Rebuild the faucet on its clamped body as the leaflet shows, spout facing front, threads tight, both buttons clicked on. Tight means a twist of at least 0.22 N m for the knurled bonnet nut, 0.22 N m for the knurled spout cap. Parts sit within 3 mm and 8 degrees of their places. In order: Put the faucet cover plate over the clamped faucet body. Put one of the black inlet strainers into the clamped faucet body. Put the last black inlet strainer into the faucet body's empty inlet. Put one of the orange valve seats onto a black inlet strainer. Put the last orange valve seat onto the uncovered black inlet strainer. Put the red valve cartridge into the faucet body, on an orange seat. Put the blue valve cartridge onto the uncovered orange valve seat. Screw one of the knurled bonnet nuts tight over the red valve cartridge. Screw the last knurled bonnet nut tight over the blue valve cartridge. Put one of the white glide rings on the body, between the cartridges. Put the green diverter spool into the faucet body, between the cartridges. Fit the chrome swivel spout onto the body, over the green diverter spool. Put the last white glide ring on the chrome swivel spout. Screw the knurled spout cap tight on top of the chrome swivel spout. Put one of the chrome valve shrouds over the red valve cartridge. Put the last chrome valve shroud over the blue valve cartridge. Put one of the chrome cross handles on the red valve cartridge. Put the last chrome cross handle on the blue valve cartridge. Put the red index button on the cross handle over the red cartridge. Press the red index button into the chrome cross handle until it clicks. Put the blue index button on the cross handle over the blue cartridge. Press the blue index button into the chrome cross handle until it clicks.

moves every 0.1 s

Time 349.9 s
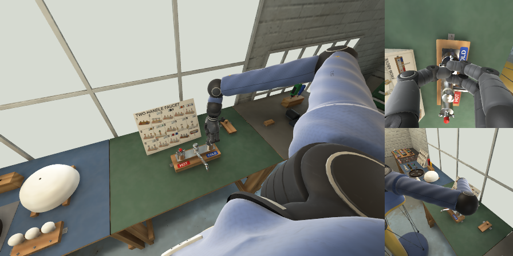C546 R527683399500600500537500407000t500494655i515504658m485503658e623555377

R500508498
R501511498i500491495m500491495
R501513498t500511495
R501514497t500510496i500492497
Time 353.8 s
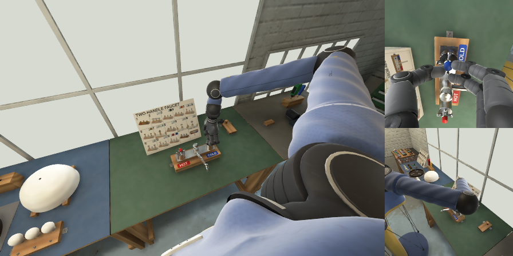C546 R526684397500600500537500407008t500481659i515514661m485510659e623555377

R500496498
R500496499
R500496499
hold
Rt500504498i500496498m500499500
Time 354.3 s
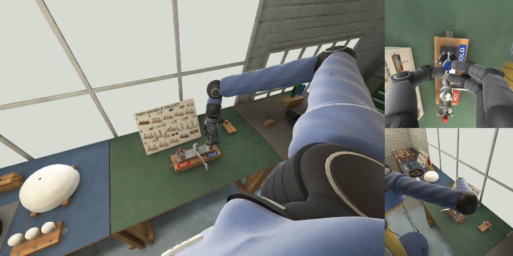C546 R526684397500600500537500407007t500481660i515514661m485509659e623555377

R499496498
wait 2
Rt500501499i500499499
Rt500499500i500501500m500501500
Rt500498500i500503500m500503500
Rt500496500i500504500m500504500
R500497499t500495499i500505500m500505500
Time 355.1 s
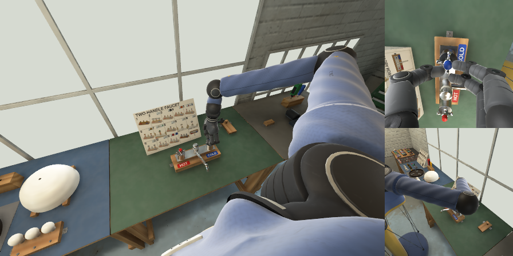C546 R525683397500600500537500407011t500479660i515516661m485511659e623555377

Rt500497499i500506499m500509500
Rt500500499i500504499m500508501
Ri500502499
hold
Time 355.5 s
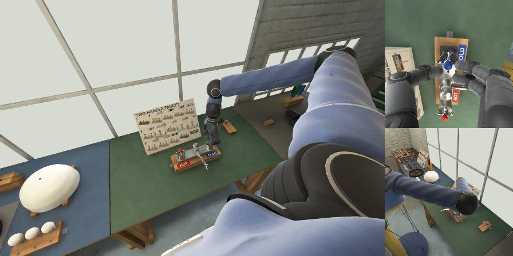C546 R526683397500600500537500407020t500477659i515521660m485519660e623555377

hold
Rm500501500
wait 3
Rt500495500i500505500m500505500
hold
hold
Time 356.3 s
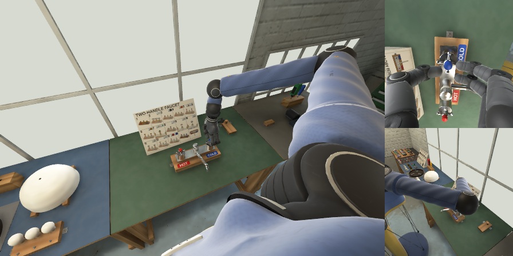C546 R526683397500600500537500407028t500474659i515524660m485524660e623555377

Rt500499500
hold
hold
R500494499
R500484499
